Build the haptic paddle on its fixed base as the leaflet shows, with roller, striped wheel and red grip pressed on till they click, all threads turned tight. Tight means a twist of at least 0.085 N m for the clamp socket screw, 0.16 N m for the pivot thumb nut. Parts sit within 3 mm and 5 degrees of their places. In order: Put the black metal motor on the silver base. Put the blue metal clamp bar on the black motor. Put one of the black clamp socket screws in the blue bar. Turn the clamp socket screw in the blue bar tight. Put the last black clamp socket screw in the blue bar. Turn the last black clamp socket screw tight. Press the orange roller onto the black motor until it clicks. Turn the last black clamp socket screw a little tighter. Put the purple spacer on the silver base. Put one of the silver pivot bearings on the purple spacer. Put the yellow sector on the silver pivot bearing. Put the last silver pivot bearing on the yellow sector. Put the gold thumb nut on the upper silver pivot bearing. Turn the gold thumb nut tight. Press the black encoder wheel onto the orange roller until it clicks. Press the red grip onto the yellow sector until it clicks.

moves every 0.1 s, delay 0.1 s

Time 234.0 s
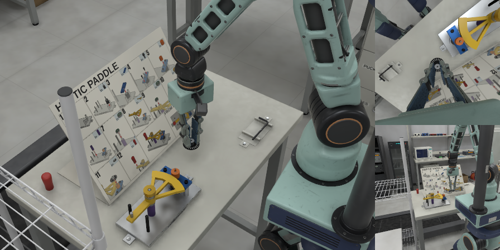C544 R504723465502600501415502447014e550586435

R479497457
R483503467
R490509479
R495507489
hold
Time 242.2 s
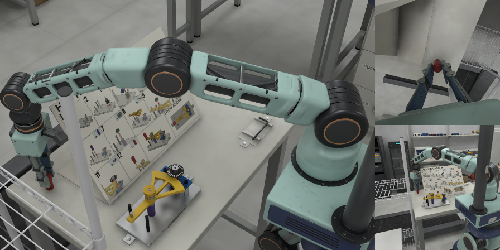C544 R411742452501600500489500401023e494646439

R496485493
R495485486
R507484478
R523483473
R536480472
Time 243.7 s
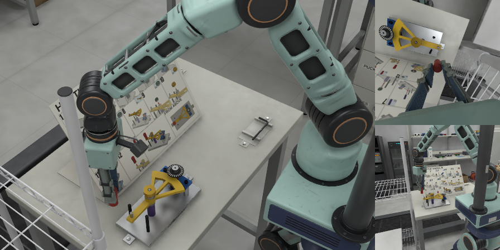C544 R462716418500600500489500401023e532595421

R521510491
R509509496
R502504499
hold
hold
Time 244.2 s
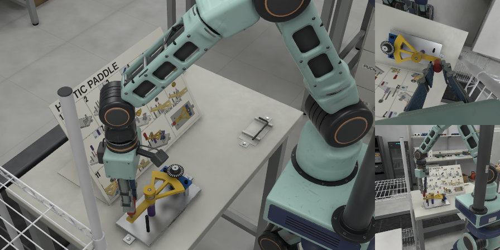C544 R470719414501600500490500401023e537592420

R500504500
R500507500
R500506500
hold
hold
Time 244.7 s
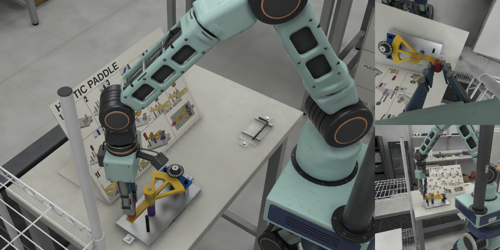C544 R470721414501600500490500401023e536593420

hold
R500504500
R500508500
R500511500
R500513500
R500514500
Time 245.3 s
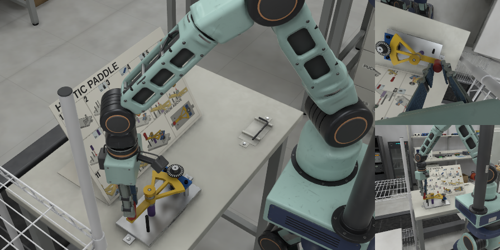C544 R470724414501600500490500401023e534594420

R500518500
R501518501
R502517501
hold
hold
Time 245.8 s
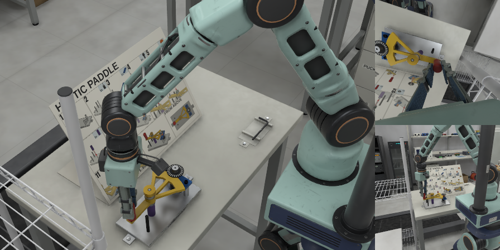C544 R470725414499600500490500401023e533594420

R502509501
R502503501
R502498501
R502494501
R501494501
hold
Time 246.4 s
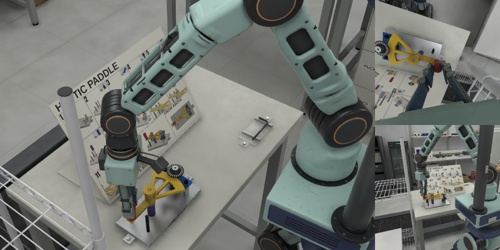C544 R470724414500600500490500401023e535594420

hold
R500497500501500500514
hold
hold
hold
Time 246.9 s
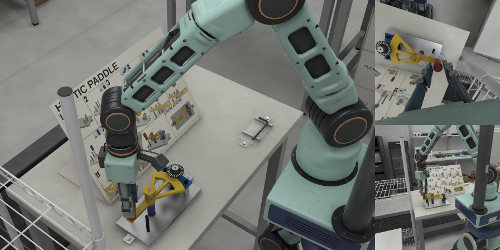C544 R470722415500600500490500401037e535593421

R500501500
hold
hold
R500490500
R501478501500500500540
R505467506500500500540
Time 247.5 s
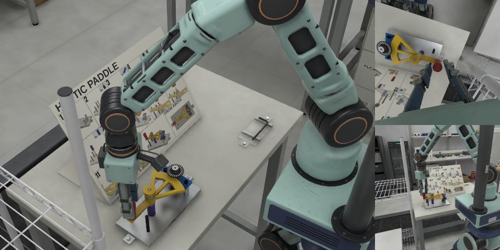C544 R470721414501600500490500401037e536593420

R510462513500500500540
R513458518500500500540
R514459520500500499540
R513470519500500499540
R510484515500500499540
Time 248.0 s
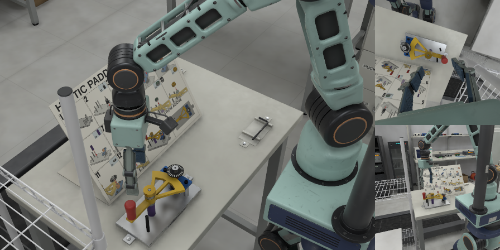C544 R476700421500600500490500401089e551585426

R505494507500500499534
R501499502
hold
hold
R500500500
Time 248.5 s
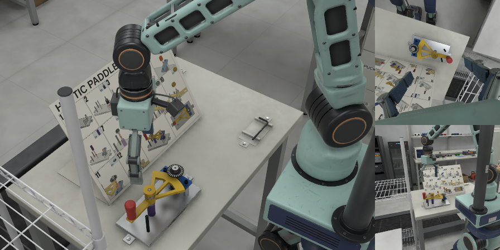C544 R479696425501600500490500401138e555584428

hold
hold
hold
hold
hold
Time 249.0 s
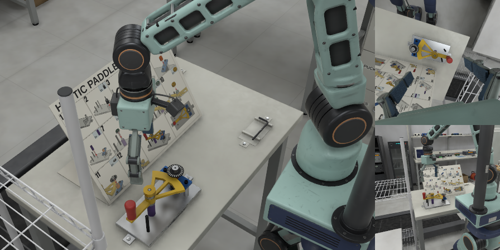C544 R479696425501600500490500401138e555584428

hold
hold
hold
hold
hold
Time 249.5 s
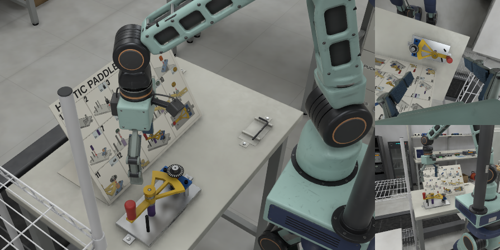C544 R479696425501600500490500401138e555584428

done
